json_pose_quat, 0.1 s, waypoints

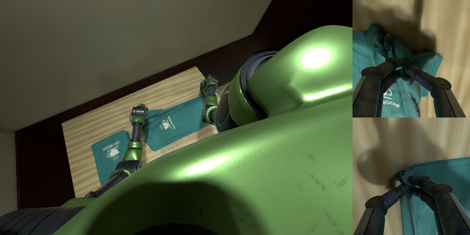R 443 -549 42, -22 1 -97, -97 6 22, 0, tips 0 -8 144, 12 4 146, -12 5 146. L 522 -9 74, -1 0 -100, 95 -30 -1, 0, tips 0 -2 141, 12 -17 147, -12 -15 147. Base. Camera 82 -31 975, 31 -19 -93, -52 -85 0
{"right": {"position": [0.443, -0.549, 0.042], "rotation": [0.079, 0.680, -0.724, -0.081], "gripper": 0.000, "thumb": [0.000, -0.008, 0.144], "index": [0.012, 0.004, 0.146], "middle": [-0.012, 0.005, 0.146]}, "left": {"position": [0.522, -0.009, 0.074], "rotation": [0.002, -0.807, -0.591, 0.003], "gripper": 0.000, "thumb": [0.000, -0.002, 0.141], "index": [0.012, -0.017, 0.147], "middle": [-0.012, -0.015, 0.147]}, "base": [0.000, 0.000, 0.000]}

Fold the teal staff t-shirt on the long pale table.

{"right": {"position": [0.442, -0.550, 0.042], "rotation": [0.080, 0.680, -0.724, -0.083], "thumb": [0.000, 0.018, 0.127], "index": [0.012, -0.017, 0.134], "middle": [-0.012, -0.016, 0.134]}, "left": {"position": [0.513, -0.008, 0.080], "rotation": [0.008, -0.807, -0.591, 0.006], "thumb": [0.000, -0.010, 0.137], "index": [0.012, -0.003, 0.142], "middle": [-0.012, -0.001, 0.141]}, "base": [-0.001, 0.000, 0.000]}
